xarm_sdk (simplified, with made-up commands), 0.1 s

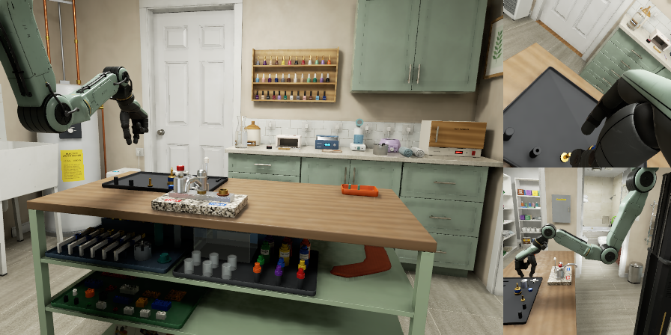R 647 118 1022, 0 1 -100, 99 15 0, 12, tips 20 34 148, 20 78 150, 8 52 90, -13 49 79. Base. Camera -403 -769 1143, 93 34 -17, 34 -94 2
arm.set_servo_cartesian([647.4, 117.7, 1022.4, -180.0, -0.3, 98.5])
arm.set_gripper_position(86)
arm.move_thumb(19.8, 34.4, 148.4)
arm.move_index(20.4, 78.3, 150.1)
arm.move_middle(8.3, 52.0, 89.8)
arm.move_ring(-13.4, 48.8, 79.2)
base.move(0.0, 0.0, 0.0)

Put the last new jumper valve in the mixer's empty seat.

arm.set_servo_cartesian([667.2, 103.1, 981.3, -180.0, -0.4, 98.1])
arm.set_gripper_position(87)
arm.move_thumb(19.7, 34.3, 148.4)
arm.move_index(20.2, 77.9, 149.3)
arm.move_middle(8.3, 52.1, 90.0)
arm.move_ring(-13.4, 48.9, 78.6)
base.move(-0.2, 0.0, 0.0)
